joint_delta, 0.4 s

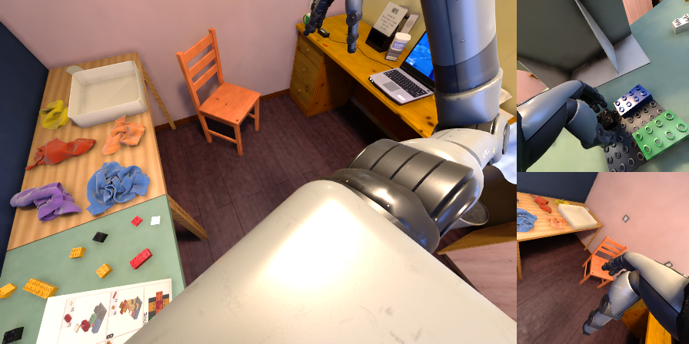R joints -22 67 66 128 89 -101 13, 355 -491 527, 0 0 -100, 100 0 0, 96, tips 17 -13 122, 29 106 123, 6 107 125, -18 107 121. L joints -25 55 12 73 92 -92 -132, 178 579 27, -1 0 -100, 12 99 0, 50, tips 17 -13 124, 27 -79 125, 6 -80 124, -13 -40 64. Torso joints 778. Base. Camera 100 -45 737, 38 -34 -86, -66 -75 0

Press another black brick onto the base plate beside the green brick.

Rt500500500 L494502505508503498504500t500500500i500499500m500500500r500500503 B500500500
